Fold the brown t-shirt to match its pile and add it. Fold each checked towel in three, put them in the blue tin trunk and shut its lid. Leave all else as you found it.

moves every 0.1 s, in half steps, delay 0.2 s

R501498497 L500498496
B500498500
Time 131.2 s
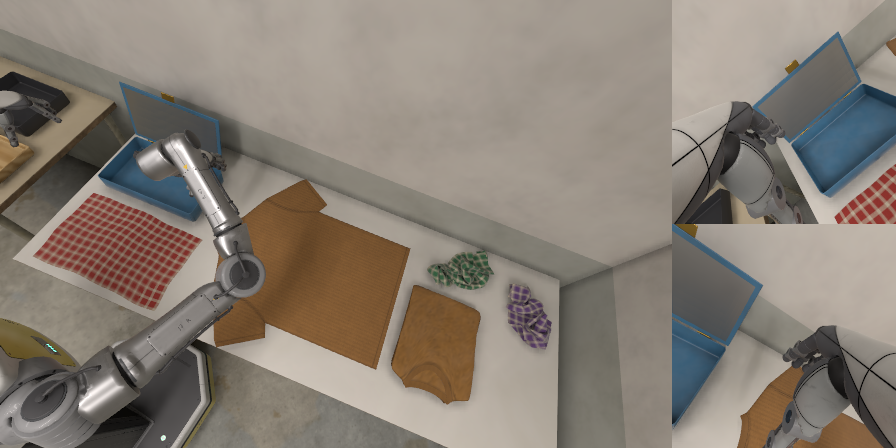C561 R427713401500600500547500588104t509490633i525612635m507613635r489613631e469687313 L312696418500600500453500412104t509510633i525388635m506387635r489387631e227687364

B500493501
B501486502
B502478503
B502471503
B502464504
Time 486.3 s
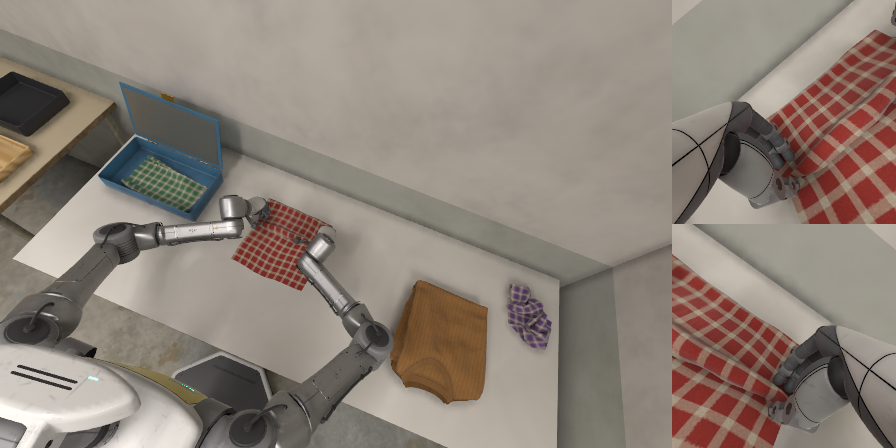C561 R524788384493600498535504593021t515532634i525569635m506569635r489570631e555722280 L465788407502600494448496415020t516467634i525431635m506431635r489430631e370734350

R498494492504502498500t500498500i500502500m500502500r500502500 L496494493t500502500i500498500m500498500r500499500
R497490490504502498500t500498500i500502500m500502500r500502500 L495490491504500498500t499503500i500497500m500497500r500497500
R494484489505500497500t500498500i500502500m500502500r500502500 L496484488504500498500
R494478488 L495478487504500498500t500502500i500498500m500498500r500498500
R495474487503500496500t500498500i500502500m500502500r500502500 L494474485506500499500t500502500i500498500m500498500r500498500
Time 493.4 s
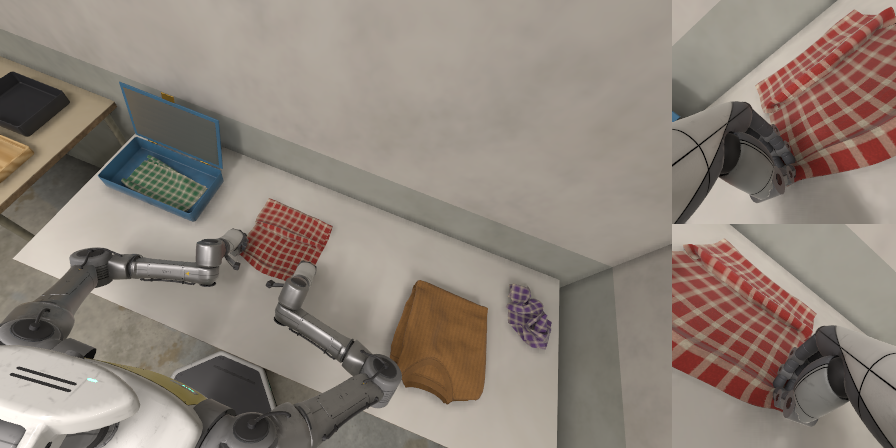C561 R508790349501600502536498593000t519549630i524563634m506564633r489564631e561730260 L449790374501600501464502407000t518453631i524438634m506437634r489438632e351748335

Rt500507498m500498500r500498500 Lt500491496m500503499r500502500
Rt500507497i499493498m500498500 Lt500490496i499509497
Rt500507497i499492498r500498500 Lt500490496
Rt500508497m500498500 Lt500490496r500501500
Rt500508497i499492497m500498499 Lt500490496m500503499
Rt500509497i498492497m500497499r500499500 Lt500490496
Rt500509497i498491497r500499500 Lt500490496i498509497
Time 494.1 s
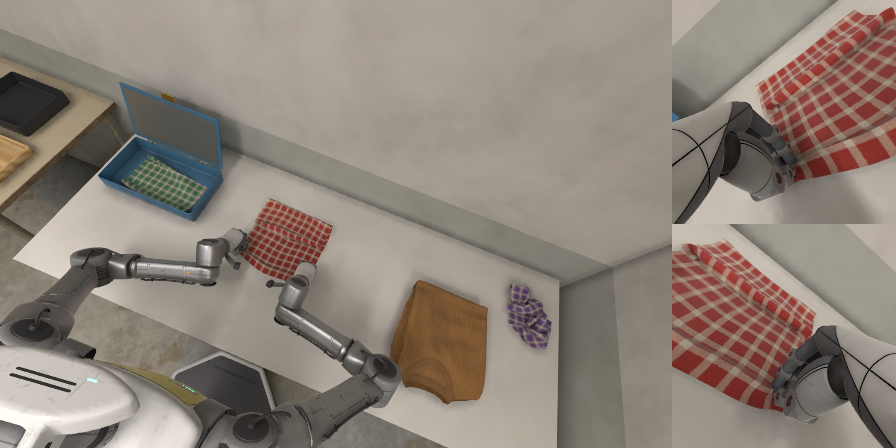C561 R508790349501600502536498593000t519549631i525562634m506561634r489560631e561730260 L449790375501600501464502407000t518453631i525438635m507440634r489442632e351748335

Rt500509496 Lt500490496
Rt500509496r500499500 Lt500489496
R500496500t500509496i499491497m500497499r500499500 L498496501t500489496
R501490502t500510496 L498490501t500489496
R500486504t500510496 L499486503t500489496i499510496r500501500
R501484506t500510496i499491497r500499500 L502484504t500489496
R502482508t500509496i499492497m500496499e505484513 L503482505t500489495e505486513
R502482508t500509496 L504482507t500489495m500503499
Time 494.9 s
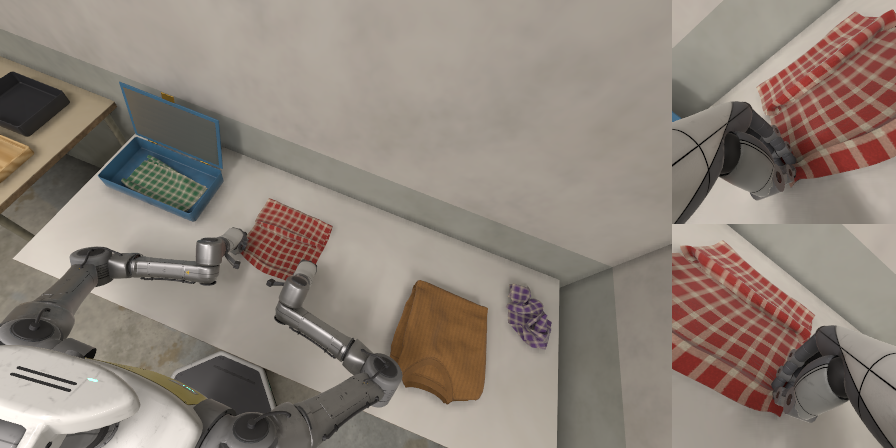C561 R509789349501600502536498593000t519551631i524559634m507561634r489558631e561730260 L449789375501600501464501407000t518452631i525438635m507440634r489442632e351747336

R503482510t500509496 L502482508t500489495
R504480512t500509496r500499500 L503482510t500489496
R505480513t500509496 L504480512t500489496
R505480513t500509496 L505480513t500489496
R506484511t500509496 L503484510t500489496m499503499r500501500
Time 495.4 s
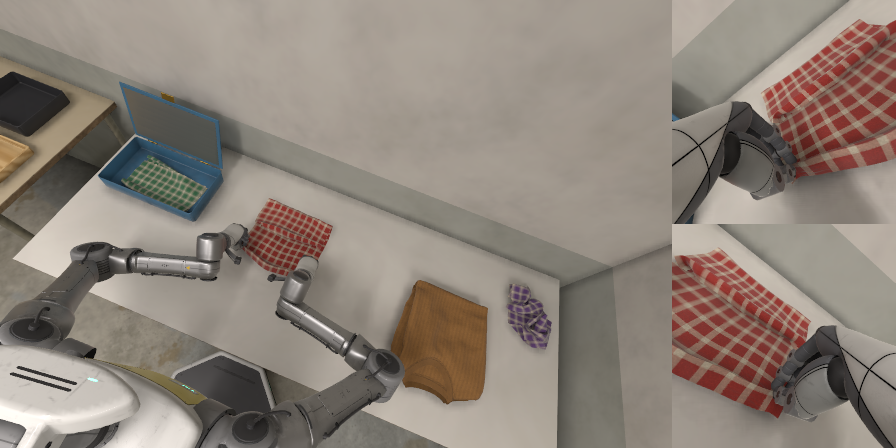C561 R510785352501600502536498593000t519551631i525560634m507560634r489557631e562726263 L450785377501600501464501407000t518452631i525438635m507440634r489443631e352744339

R503490505t500509496 L500490504t500489496i498511497
Rt500509496 Lt500489495i498511496
Rt500509496 Lt500489495i498512496m500504499
Rt500509496 Lt501488495r500501500
Rt500509496 Lt501488495
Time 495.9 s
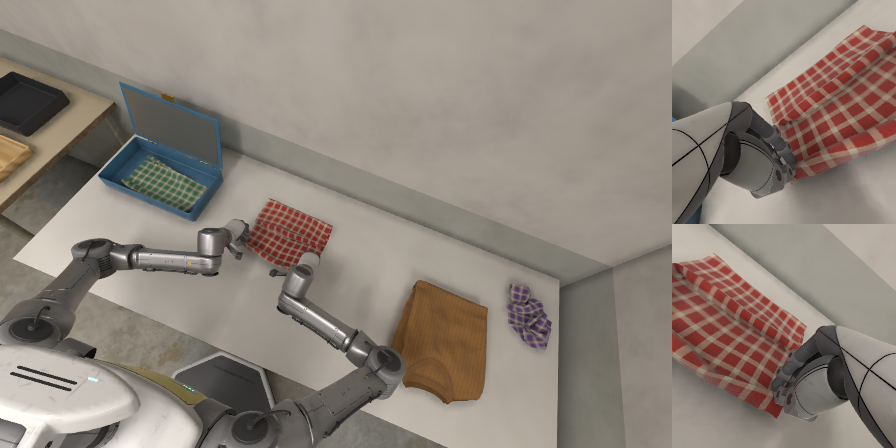C561 R511781355501600502536498593000t519551631i525560634m507560634r489557631e562724264 L451781380501600501464501407000t518452632i525438635m506441634r489444631e354743340

Rt500509496 Lt501487495
Rt500509496 L500500500t501487495
Rt500509496 Lt501487495
Rt500509496 Lt501487495i498512496m500504498
Rt500509496 Lt501487495
Rt500509496 Lt501487494
Rt500509496 Lt501486494r500501500
R502492504t500509496 L499492503t501486494i497512495
R506480515498500501500t500509496 L503480510t501486494
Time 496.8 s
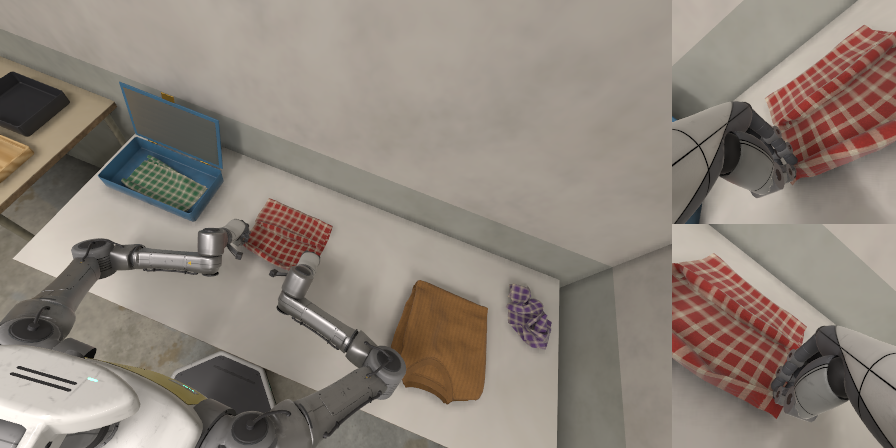C561 R511781355501600502536498593000t519551631i525560634m507560634r489557631e562725264 L451782380501600501464502407000t518452632i526439636m506441635r489444631e354743340

R509470522496500502500t500509496 L507470519498500501500t501486494
R509466527t500509496 L509468522496500502500t501486494
R510466528497500499500t500509496 L510468524496500502500t501486494
R513470529496500500500t500509496 L510470524t501486494
R513470529t500509496 L511470526498500501500t501486494
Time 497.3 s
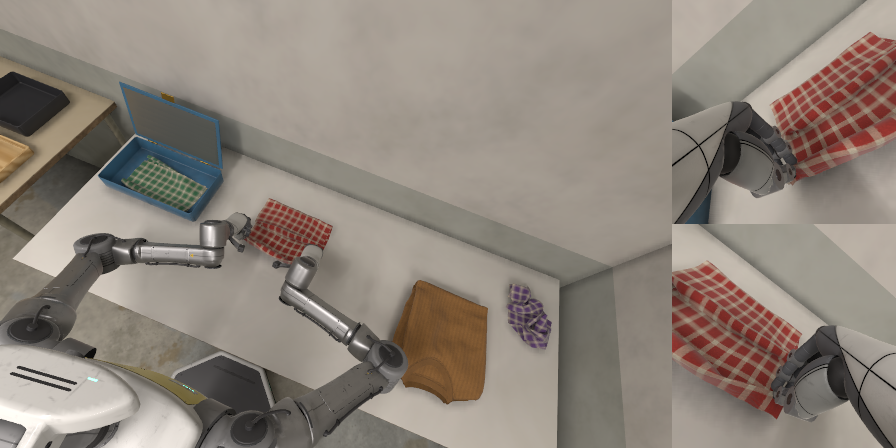C561 R513776360500600500536500593000t519551631i525560634m507560634r489556631e563721268 L452776384500600500464500407000t518452632i525439636m506441634r489445631e356740343

R511470530498500501500t500509496e499472525 L512470528t501486494
R512470532498500501500t500509496 L513470529498500501500t501486494
R516470535498500501500t500509496 L513472534496500502500t501486494e523470522
R516474535498500501500t500509496 L516474535t501486494e524470521
R513482534498500501500t500509496 L516480535497500499500t501486494
